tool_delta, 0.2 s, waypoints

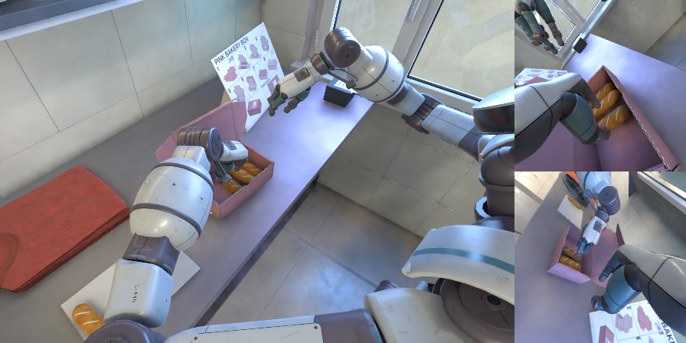R 98 537 772, -27 93 24, -86 -13 -49, 22, tips 22 29 153, 23 87 155, 8 54 93. L -59 674 612, -17 97 16, -67 1 -74, 32, tips 21 -22 153, 22 -94 154, 9 -54 86. Camera 738, 3 73 68, 100 -4 0

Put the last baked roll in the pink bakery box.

R500500500500500500499t500500500i500500500m500500500 L490512457500500500504t501503500i499498500m499499506
